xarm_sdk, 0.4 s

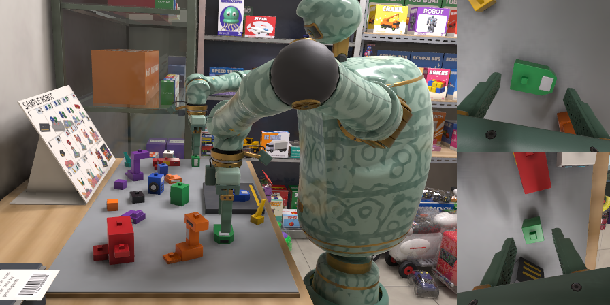R 446 -337 72, 0 0 -100, 12 -99 0, 47. L 376 205 58, 0 0 -100, -1 100 0, 82. Base. Camera 436 1020 416, -7 -97 -25, -100 6 5
right.set_servo_cartesian([446.0, -336.8, 72.2, 179.8, 0.0, 7.1])
right.set_gripper_position(366)
left.set_servo_cartesian([376.0, 204.9, 57.6, -179.9, 0.2, -179.5])
left.set_gripper_position(635)
base.move(0.0, 0.0, 0.0)

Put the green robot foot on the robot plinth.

right.set_servo_cartesian([445.9, -336.7, 72.4, 179.8, 0.0, 7.1])
left.set_servo_cartesian([375.8, 204.6, 37.1, -180.0, 0.2, -179.5])
base.move(0.3, 0.2, 0.0)
